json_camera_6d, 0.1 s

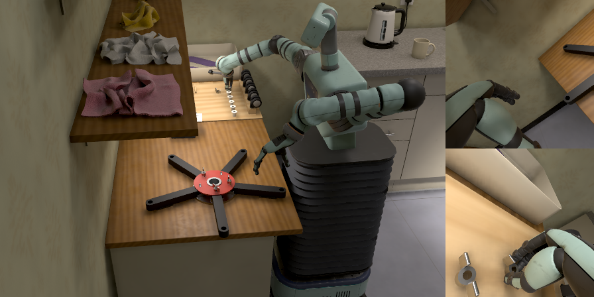R 30 -322 2566, -1 84 54, 34 -50 79, 9, tips 12 25 105, 21 47 106, 6 47 105. L 147 55 1428, 0 84 53, 96 -16 24, 81, tips 13 10 103, 18 -89 104, 3 -90 105. Base. Camera 1123, 0 -84 -54
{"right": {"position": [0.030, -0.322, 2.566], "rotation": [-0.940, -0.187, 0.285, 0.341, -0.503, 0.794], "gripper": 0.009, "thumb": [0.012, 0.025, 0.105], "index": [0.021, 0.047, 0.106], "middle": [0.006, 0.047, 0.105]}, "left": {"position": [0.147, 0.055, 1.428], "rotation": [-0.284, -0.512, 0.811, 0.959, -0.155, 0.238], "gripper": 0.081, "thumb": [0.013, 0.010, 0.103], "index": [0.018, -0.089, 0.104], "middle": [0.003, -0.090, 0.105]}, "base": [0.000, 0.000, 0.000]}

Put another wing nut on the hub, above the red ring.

{"right": {"position": [0.031, -0.325, 2.564], "rotation": [-0.940, -0.185, 0.286, 0.341, -0.505, 0.793], "gripper": 0.001, "thumb": [0.014, 0.040, 0.100], "index": [0.019, 0.040, 0.103], "middle": [0.005, 0.040, 0.102]}, "left": {"position": [0.146, 0.054, 1.429], "rotation": [-0.284, -0.512, 0.811, 0.959, -0.155, 0.238], "gripper": 0.081, "thumb": [0.013, 0.010, 0.103], "index": [0.018, -0.089, 0.104], "middle": [0.003, -0.089, 0.105]}, "base": [0.000, 0.000, 0.000]}
